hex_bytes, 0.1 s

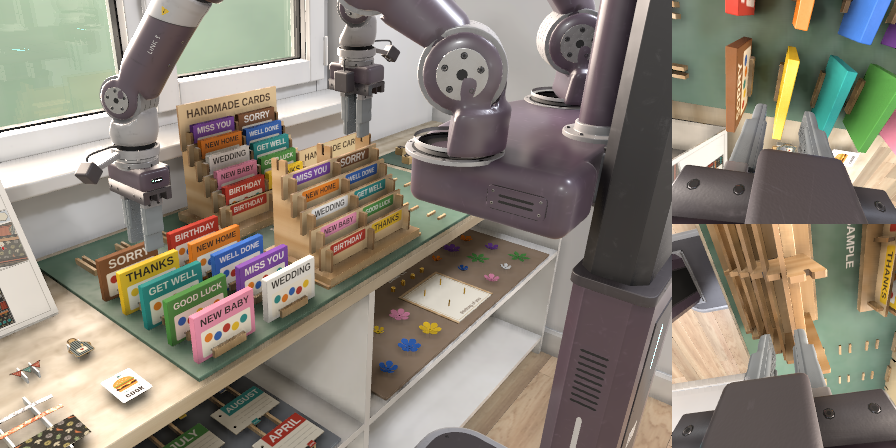R 41 295 1089, 2 100 2, -76 0 65, 22. L -299 404 827, -2 100 -2, 77 0 -64, 36. Base. Camera 1289, 0 42 91, 100 -1 0

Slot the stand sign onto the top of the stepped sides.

6E984D8187F1807800C4A8008008008008008009F4800800800
